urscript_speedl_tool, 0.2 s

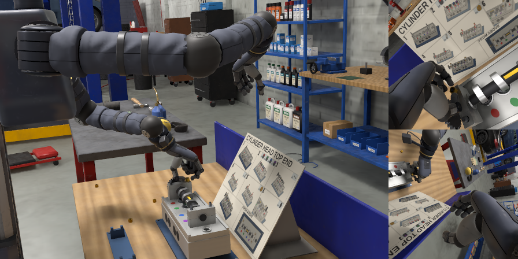R 160 217 1348, 32 92 23, -66 4 75, 44, tips 15 17 124, 21 76 126, 4 76 125, -12 77 122, -27 78 110. L -50 527 1451, 0 100 -1, -97 0 -25, 7, tips 18 -31 106, 18 -63 108, 6 -43 74, -10 -40 66, -21 -39 60. Base. Camera 1452, -1 23 97, 100 5 0

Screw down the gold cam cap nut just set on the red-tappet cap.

speedl(in_tool([0.000, 0.000, 0.000, 0.00, 0.00, 0.00]), a=5) # right
rq_move(138) # right
set_thumb([0.000, 0.000, 0.000]) # right
set_index([0.000, 0.000, 0.000]) # right
set_middle([0.000, 0.000, 0.000]) # right
set_ring([0.000, 0.000, 0.000]) # right
set_little([0.000, 0.000, 0.000]) # right
speedl(in_tool([-0.005, 0.003, -0.004, 0.02, -0.01, -2.05]), a=5) # left
rq_move(235) # left
set_thumb([0.000, 0.000, 0.000]) # left
set_index([0.000, 0.000, 0.000]) # left
set_middle([0.000, 0.000, 0.000]) # left
set_ring([0.000, 0.000, 0.000]) # left
set_little([0.000, 0.000, 0.000]) # left
set_base([0.000, 0.000, 0.00])
